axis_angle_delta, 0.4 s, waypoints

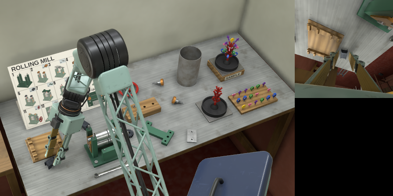R 195 -629 46, 41 12 -90, -27 96 0, 46. Base. Camera 411 469 1611, -34 -58 -74, -88 47 4

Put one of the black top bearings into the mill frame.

position: 0.0 0.1 -0.4; rotation: -0.04 -0.01 -1.00 0.5; gripper: 0.6
base: 0.0 0.0 0.0
